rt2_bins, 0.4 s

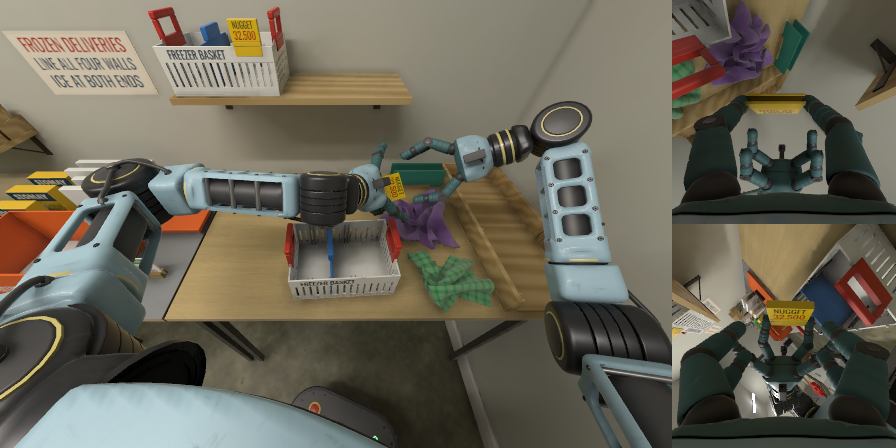R 549 7 281, -11 84 -53, -53 -50 -68, 78, tips 19 -47 131, 19 47 131, -19 47 131, -19 -47 131. L 532 60 257, 84 -31 -44, 53 51 67, 54, tips 19 26 138, 19 -44 136, -19 -80 124, -19 80 124. Base. Head 20 48. Camera 128 28 566, 62 23 -75, 35 -94 0

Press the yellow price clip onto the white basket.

0 129 132 120 132 133 133 86 128 130 128 128 125 128 128 124 128 128 131 128 128 128 128 128 128 128 167 128 128 128 128 128 128 128 128 128 128 128 128 128 128 128 128 128
